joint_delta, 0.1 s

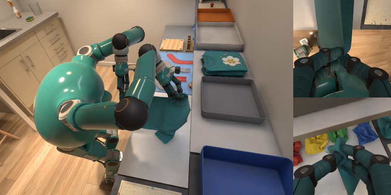R joints 139 67 -84 116 -97 103 18, 524 -198 356, 52 -36 -78, -57 -82 -1, 0, tips 0 -6 146, 12 7 147, -12 5 146. L joints 124 36 -51 117 -67 84 3, 269 -96 335, -14 -37 -92, -33 -86 39, 0, tips 0 5 146, 12 -7 146, -12 -7 147. Torso joints 400. Base. Camera 334 -692 877, 6 70 -71, 99 -15 -7

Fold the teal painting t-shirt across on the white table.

R537513474492526508506501t500530480i500475486m500478487 L517486514476512495505500t500470480i500524487m500524487
